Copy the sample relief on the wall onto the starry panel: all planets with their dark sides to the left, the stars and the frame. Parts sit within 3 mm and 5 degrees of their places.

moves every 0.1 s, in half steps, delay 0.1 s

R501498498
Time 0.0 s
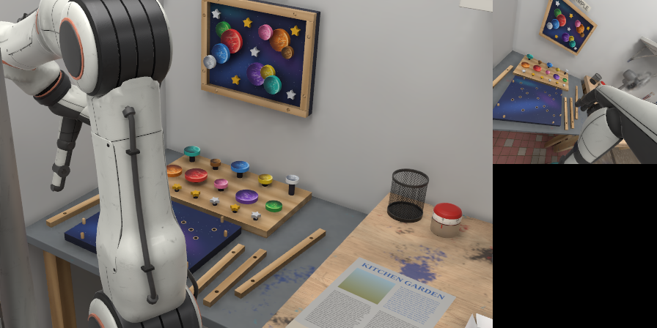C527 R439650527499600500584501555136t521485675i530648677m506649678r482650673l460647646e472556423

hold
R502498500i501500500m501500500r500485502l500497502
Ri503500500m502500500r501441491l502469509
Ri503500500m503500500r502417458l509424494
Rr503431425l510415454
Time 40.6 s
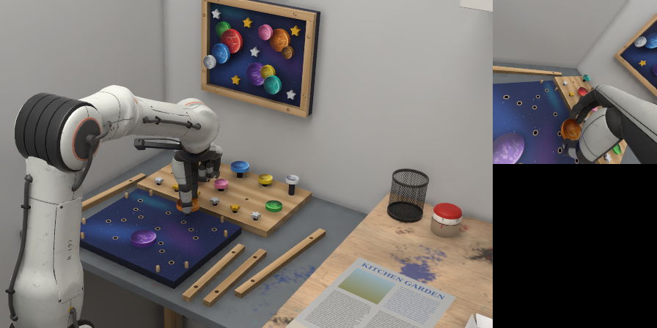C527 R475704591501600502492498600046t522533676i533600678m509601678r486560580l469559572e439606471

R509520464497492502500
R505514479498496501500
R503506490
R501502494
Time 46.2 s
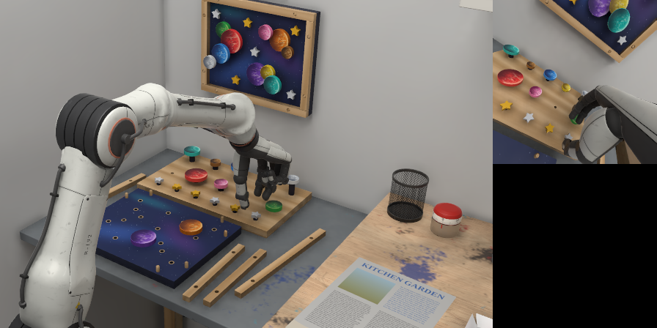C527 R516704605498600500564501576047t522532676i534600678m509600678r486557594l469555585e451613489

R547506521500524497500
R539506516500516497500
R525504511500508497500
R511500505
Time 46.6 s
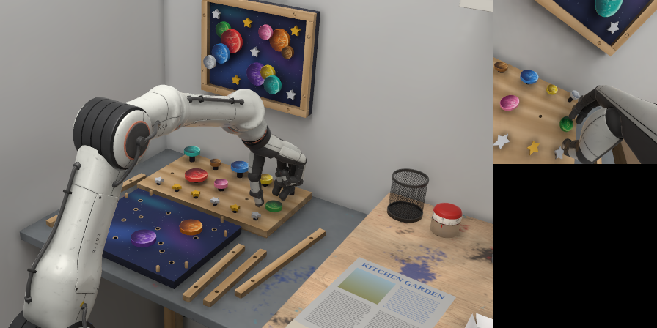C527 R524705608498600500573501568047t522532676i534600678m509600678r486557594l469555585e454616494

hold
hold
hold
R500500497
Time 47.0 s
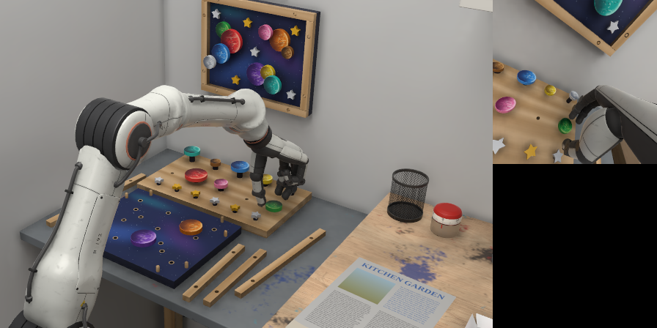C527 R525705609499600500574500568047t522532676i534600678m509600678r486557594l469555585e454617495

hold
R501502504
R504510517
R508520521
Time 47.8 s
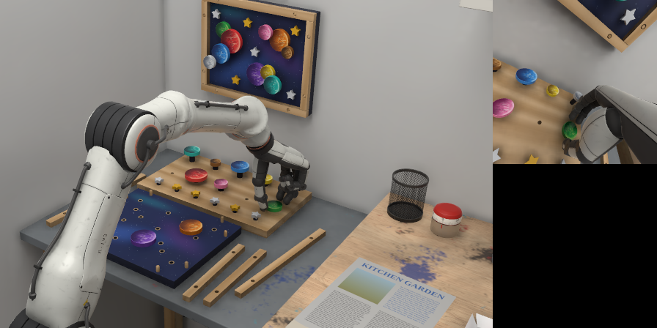C527 R526712613499600500574501568043t522534676i534598678m509598678r486557594l469555585e457620500

Rt500501500i500499500m500499500r501500500
Rt500505499i500497500m500497499r500500498l500500498
Rt500511498i499495499m500495498r499500496l500500496
Rt500508498m500496499r499500496l501501496
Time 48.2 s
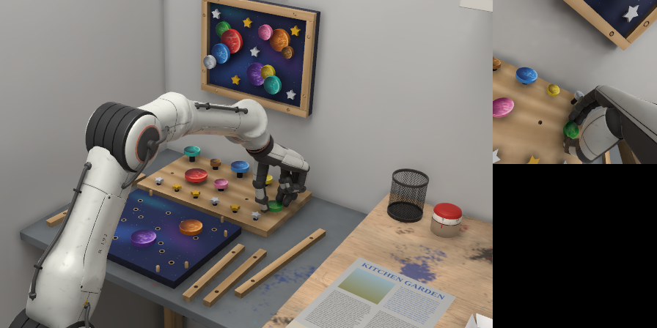C527 R526713614500600500574500567038t522537676i534597678m509596677r486557592l470555583e457620500

Rt501509498i500496499m500496499r500500496l501501496
Rr500500496l501501496
Rt501509498i500496499m500495499r500501496
Rr500501496l500501497
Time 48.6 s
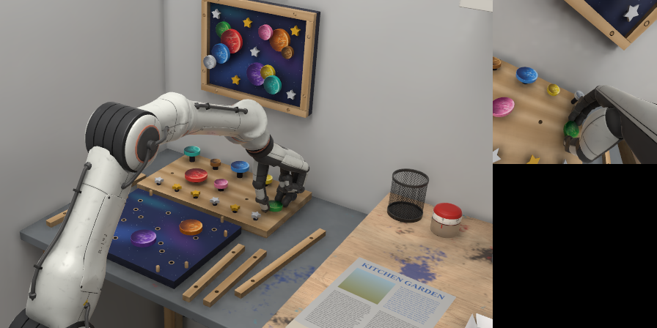C527 R526713613500600500574500567034t522539676i534594677m509595677r486557587l470557578e457620500

Rr500501496l500501497
R499498498t500510498r500501496l500501497
R499492498
R500486497r499501497l500501498
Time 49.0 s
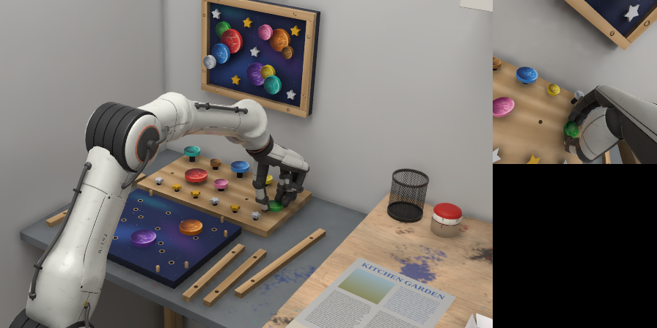C527 R526713613499600500574500568034t522539676i534594677m509595677r486558582l470558574e457620500

R500478497
R500474497m500494498r499502498l500501499
R499476498
R489474498500496500500
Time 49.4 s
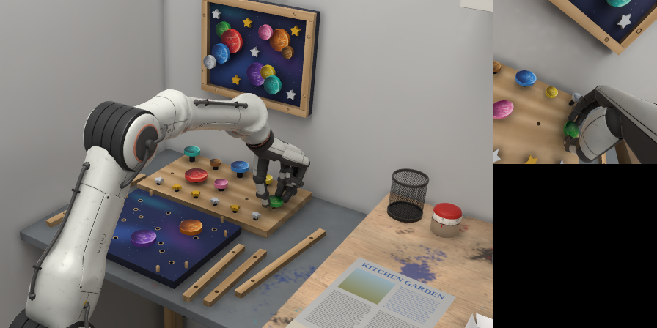C527 R526709613500600500574500568034t522539676i534594677m509595677r485560580l469559572e456620499

R470468497500488500500
R447462494500478500500
R428464492500468500500
R418472492500464500500
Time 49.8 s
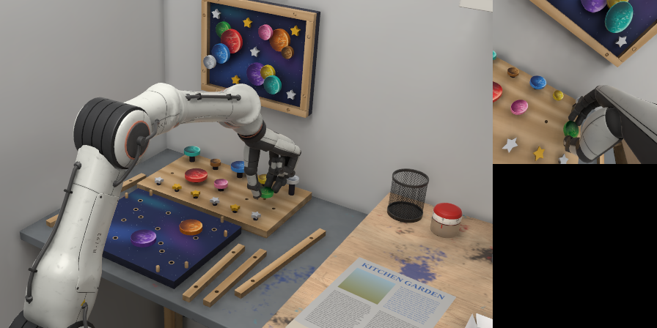C527 R516701613500600500562500578034t522539676i534594677m509595677r485560579l469559572e452615494

R417484491500462500500
R415492492500460503500
R415498492500460503500
R418498492500462503500
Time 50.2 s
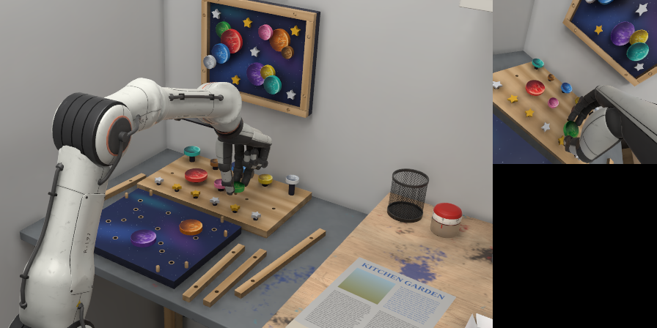C527 R498699611502600500537499593034t522539676i534594677m509595677r485560579l469559572e446611487

R418498492501462504500
R417498491501460504500
R417500491500460503500
R417500491500460503500
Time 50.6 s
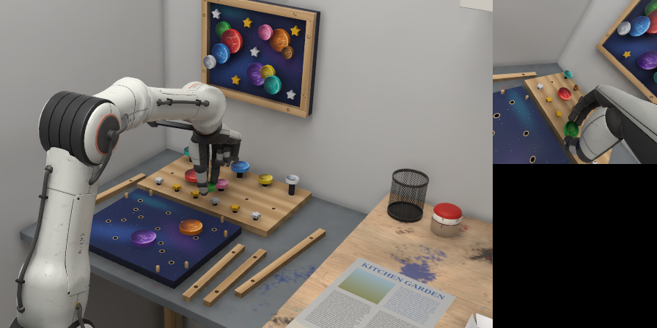C527 R482699610502600500512499599034t522539676i534594677m509595677r485560579l469559572e444610484

R418498492498462504500
R418500492499462506500
R420502491501462504500
R420508491500464503500
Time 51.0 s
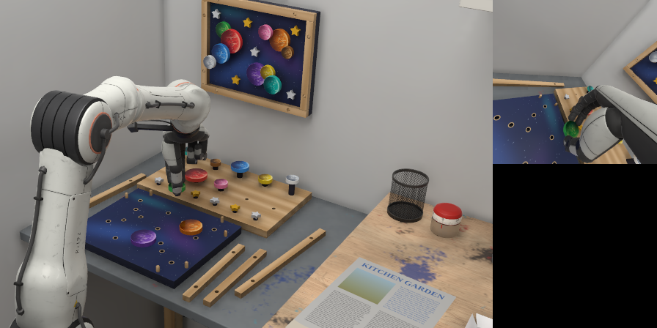C527 R464699609501600500483500599034t522539676i534594677m509595677r485560579l469559572e441609482

R423516491500468503500
R428526492500470503500
R435530492500476503500
R448528493500482503500
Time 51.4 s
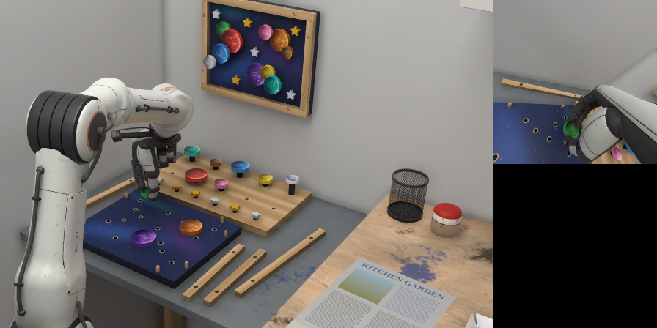C527 R446704607501600500459500591034t522539676i534594677m509595677r485560579l469559572e439609483

R467520494500488503500
R483512497
hold
hold
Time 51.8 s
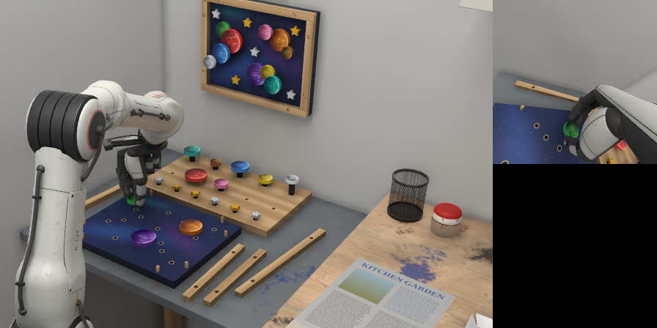C527 R441708607501600500454500589034t522539676i534594677m509595677r485560579l469559572e439609485

hold
R500498497
R499500496501498502500
R499504496
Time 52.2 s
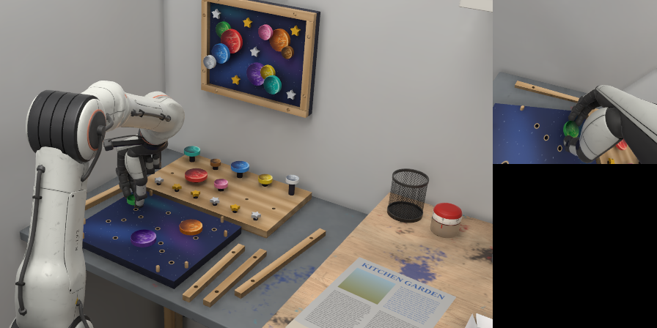C527 R441708607500600500454500589034t522539676i534594677m509595677r485560579l469559572e439609485

R499506496
R500506497
R500504497
R500502497
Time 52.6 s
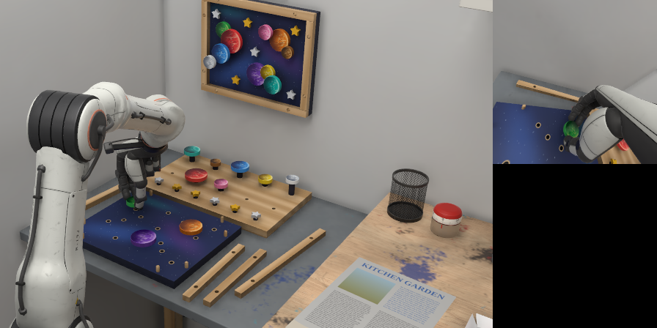C527 R441709607500600500453500588034t522539676i534594677m509595677r485560579l469559572e439609485

R500502497
R500504497t502510498i499497500m499493498r500501500
R500506497
R500508497
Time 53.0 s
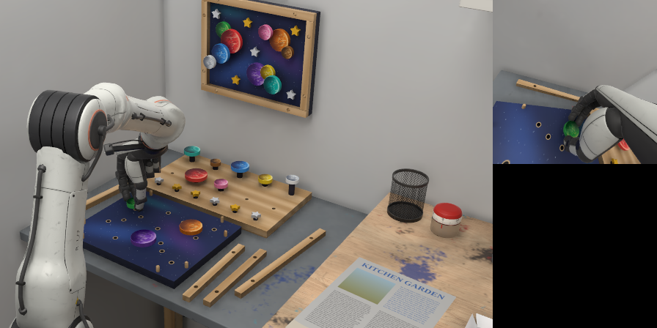C527 R441710607500600500453499588034t522540676i533595678m509594677r486560580l469559572e439609485

R500508497t500505499i500497499m500496498r500501499
R500506497
R500506497t499506499i500498500
R500504497m500496499
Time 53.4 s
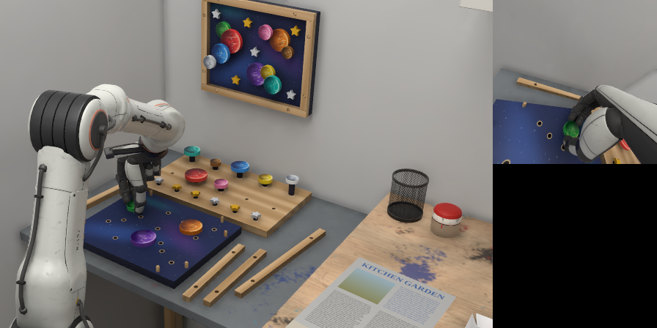C527 R441713607500600500453500588034t523539676i533595678m509594677r486561579l469559572e439610486

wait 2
Rt500506499m500496499
Rt500502500i500499500m500499500
R500498497t500499500i500501500m500501500
Rt500499500i500502500m500501500
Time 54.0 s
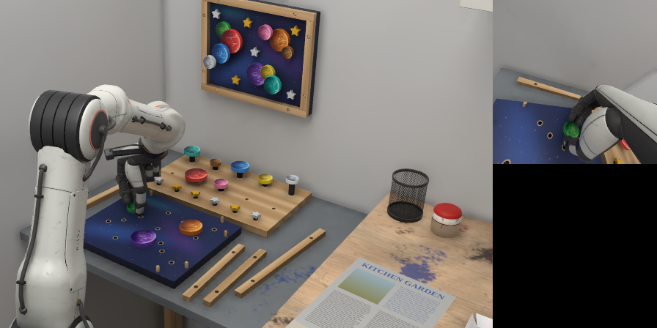C527 R441713607500600501453499588035t522539676i533595678m509595677r486561579l469559572e439610486

Rt500498500i500502500m500502500
Ri500502500
hold
hold
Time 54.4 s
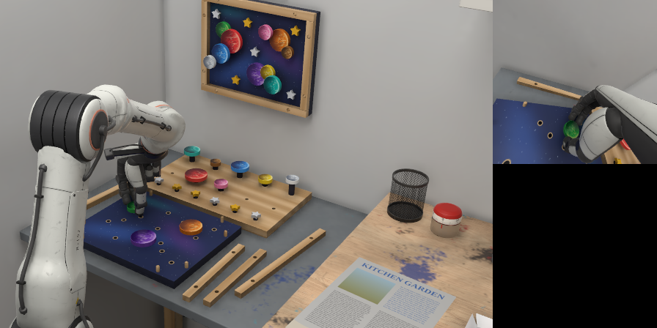C527 R441713606500600500453500588039t522537676i533597678m509597677r486561579l469559572e439610486

Rt500498500i500503500m500501500
Rt500497500i500504500
Rt500498500
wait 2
R502492499
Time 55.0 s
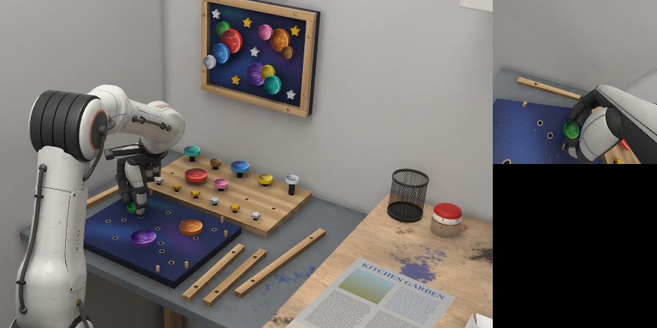C527 R441713606500600500453500588044t522534676i533601678m509598677r486561579l469559572e439610486

R502486499r501500500l499500500
R500478497t500499500m500501500r501499502l500499502
R503474500500502500500t500497500i500502500m500504500r500497509l501497507
R516472516500506500500t500491500i500507500m500510500r499499507l501498505
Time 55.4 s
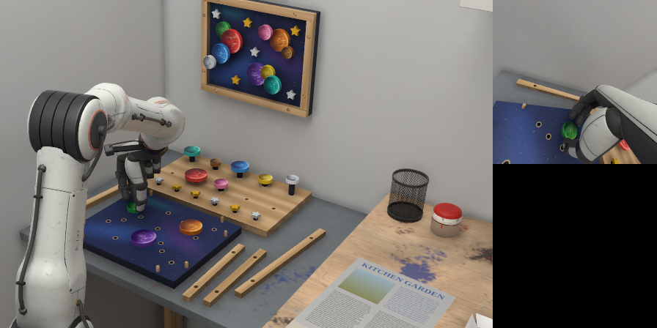C527 R441710607500600500453499588044t522534676i533601678m509599677r487560581l468559573e439609485

R533472533500514500500t500490500i500508500m500510500r499499504l501498508
R547468548500524500500r500497505l501499506
R552464556500532500500r500497505l501499505
R547470548502536499500
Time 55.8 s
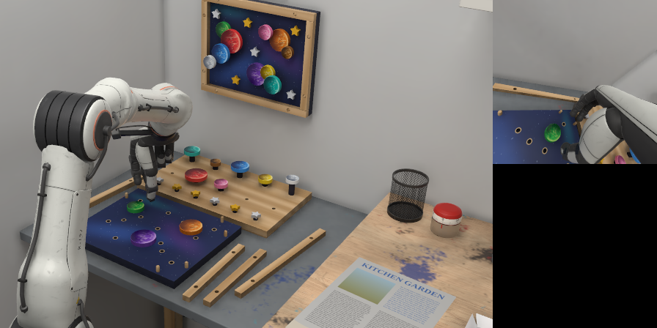C527 R450702616499600500469500595064t522524676i533609678m509609677r486556591l469556583e441611490

R534480534503538498500r500500502
R521490522503540498500r500501502
R513494515503540498500r500501502
R511496512502538496500
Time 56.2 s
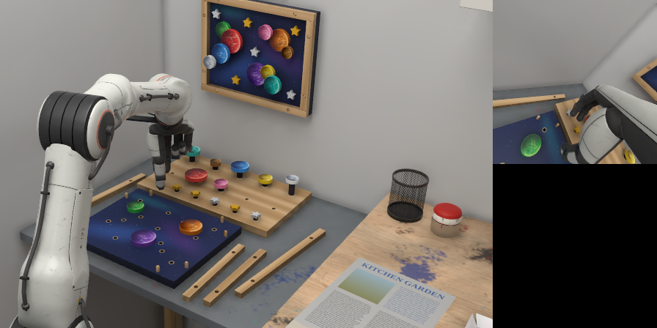C527 R455700622499600500494500600065t522523676i533609678m509609677r486557593l470555584e441612491

R511496509502538496500l500500501
R510498510502538496500
R510496510502538496500
R510496510500538497500l501500500
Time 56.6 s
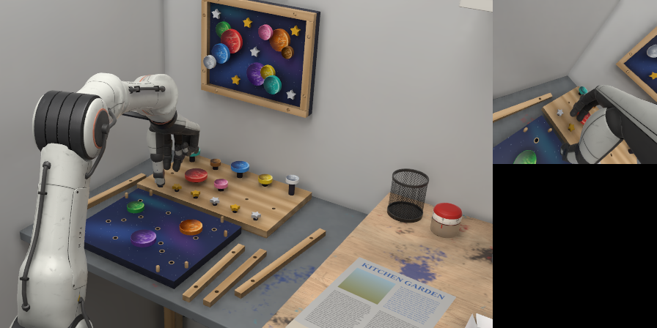C527 R458700626500600501527499596065t522523676i533609678m509609677r486557594l469555585e438612492

R513498511500538497500
R511500512500538497500
R510498510500538497500
R510496510500538497500
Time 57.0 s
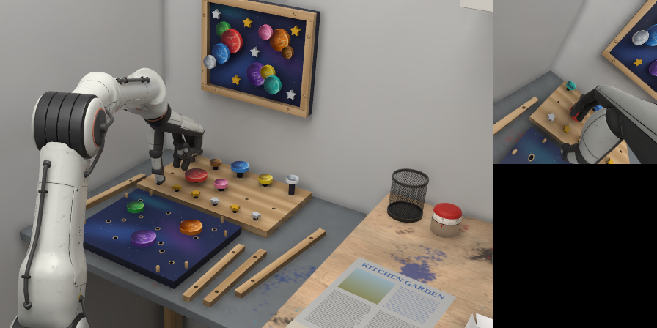C527 R461700628500600501553499585065t522523676i533609678m509609677r486557594l470556585e436614496

R511498509500538497500
R511498509500538497500
R510498510500538497500
R512500513500538497500
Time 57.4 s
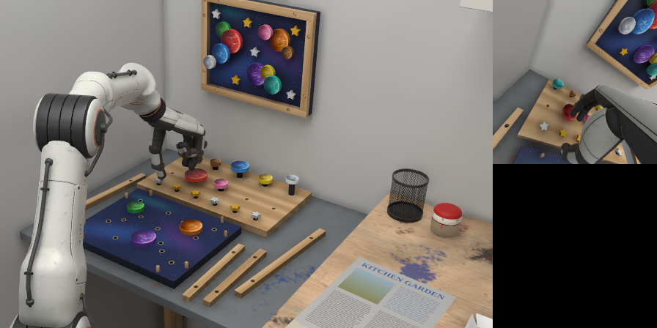C527 R463700631500600502573498568065t522523676i533609678m509609677r486557594l470556585e435616501

R513502515500536497500
R518502519499532498500
R522504521499530498500
R526506526499528498500
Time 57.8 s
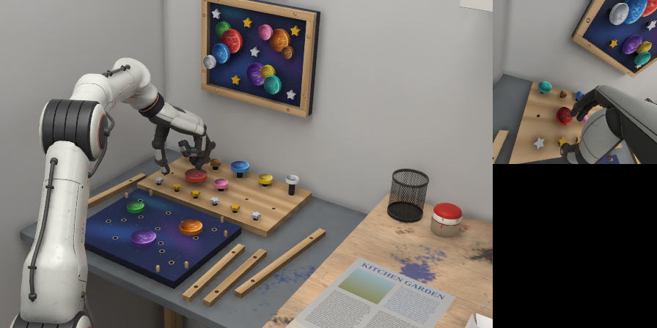C527 R468700636502600502590498544065t522523676i533609678m509609677r486557594l470556585e435625512

R525506529499524498500
R521504522499516498500
R514504512499510498500
R508500504
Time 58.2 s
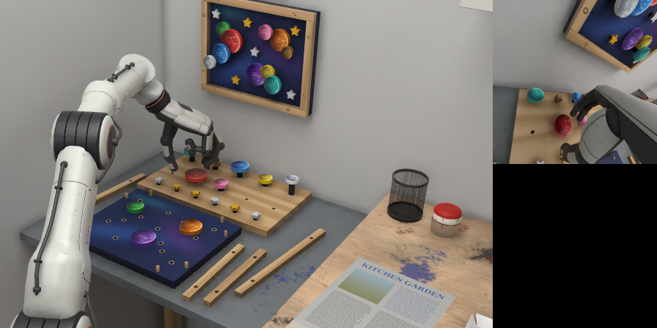C527 R472702641502600501595498532065t522523676i533609678m509609677r486557594l470556585e435632520

hold
hold
hold
R503504505
R508512511
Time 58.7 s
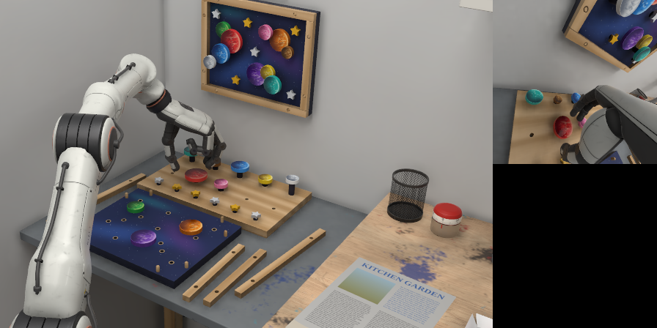C527 R472702641502600500595498531065t522523676i533609678m509609677r486557594l470556585e436635523

R512520516
R510522515503500500500
R506524508
R501522502t500503500i500498500m500498500
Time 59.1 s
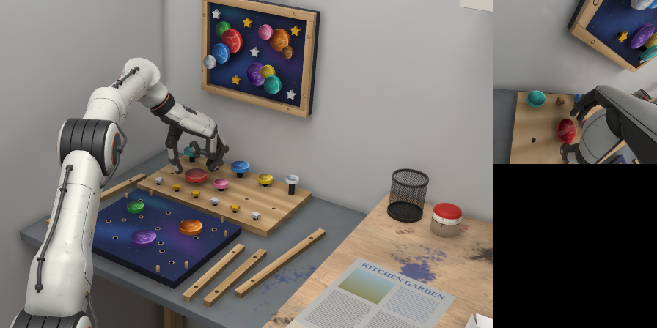C527 R474706644502600500595498531065t522523676i533609678m509609677r486557594l470556585e436638525

R499518498t500502500i500499500m500500501
R500514497t500506500i500497500m500498500r500500498l500500498
R500506497t499503500i500497500m500497500r499500500l501500500
Rt500503500i500498500m500498500r500500499l500500499
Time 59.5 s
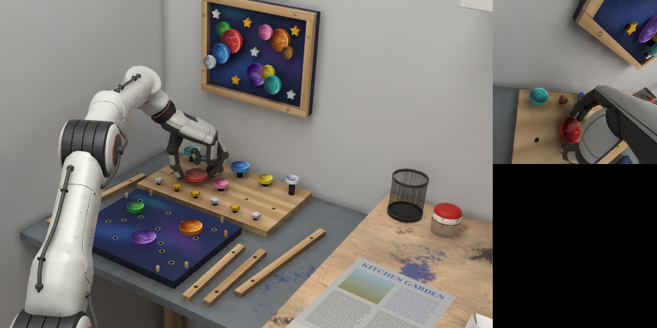C527 R475711645502600501595497531059t522527676i533607678m509608678r486557593l470556584e437639526

Rt499500500i500499500m500499500r500500501l500500501
Rt500502500i500499500m500499500
Rt500507499i500496499m500496499r500501497l500501498
Rt500504500i500496500m500495500r500500501l501500500
Rt500500501i500500501m501500500r500500501
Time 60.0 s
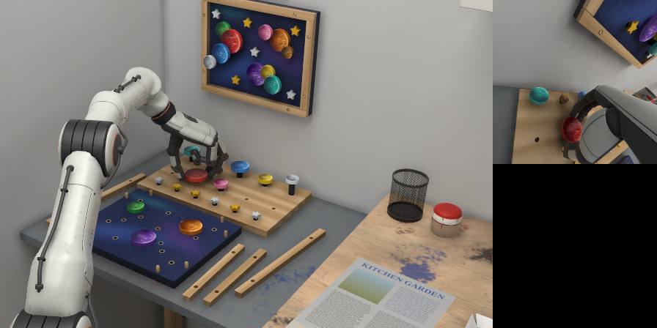C527 R474711645502600501595497531054t521530676i534604678m509605677r486557592l469556583e436639526

Rt500505500i500499500m500499500r500500501l501500500
Rt501511498i500496499m500497499r500500496l500500496
Rt501513498i499495499m500495499l501500496
Rt501511498i499495499r500500496l501501496
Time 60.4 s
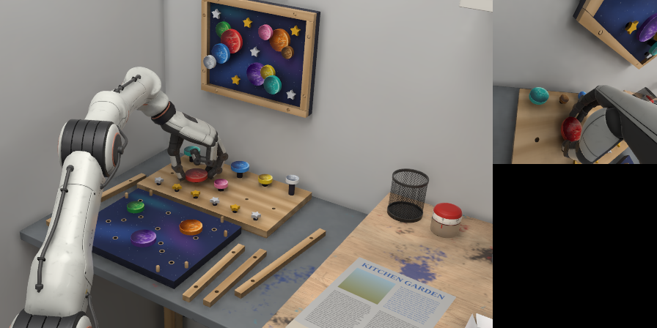C527 R474711645502600501595497531053t521530677i534604678m509605678r486557592l470556583e436639526

Rt501512498i499493499m500493498r500500496l501501496
Rr500500496
Rr500501496l500501497
R500492497r500501496l500501497
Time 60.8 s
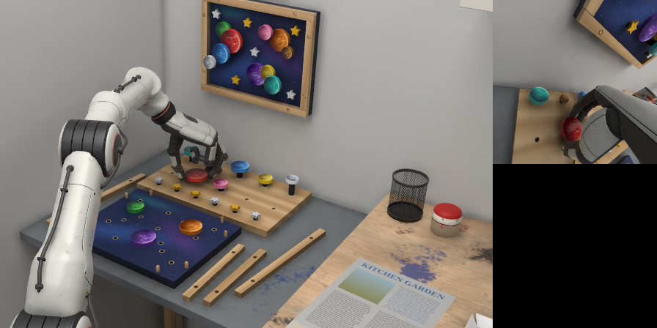C527 R474711645502600501595497531052t522531677i534604678m509604678r486557586l470557577e436639526

R500488497
R500480497r499501497l500501497
R500476497
R502474499r499502498l500501498
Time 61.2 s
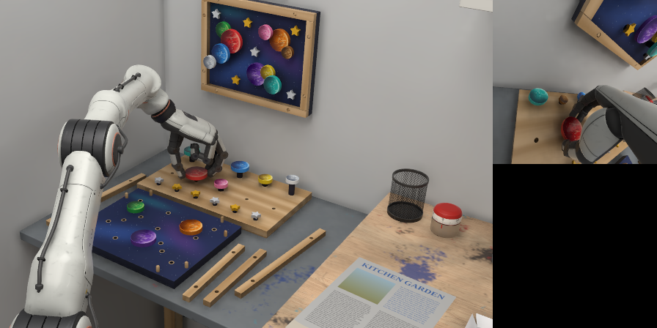C527 R474709645502600501595497531052t522531677i534604678m509604677r486558582l470558574e436638526

R500474497
R494466485500494500500
R485458472500488500500r500502499
R470460451500482500500
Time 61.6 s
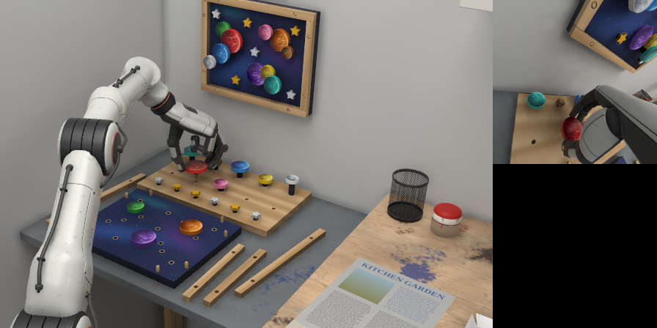C527 R474702643502600501594497534052t522531677i534604678m509604677r486559580l469559572e436633521

R457474430500480500500
R448482414500478500500
R445490406498476501500
R443496406498476501500
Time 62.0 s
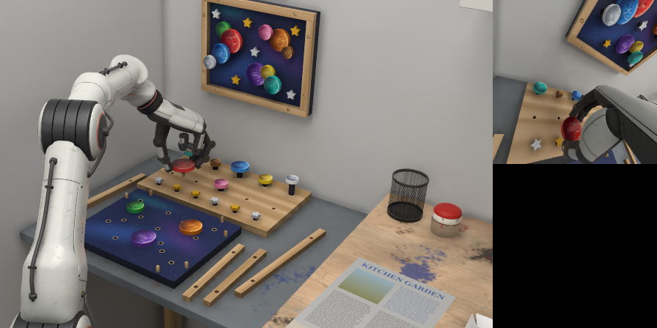C527 R465698631503600502588497547052t522531677i534604678m509604677r486561580l469559572e433620507

R443500406498478501500
R445504409498478501500
R448510414498478501500
R458520427497480502500
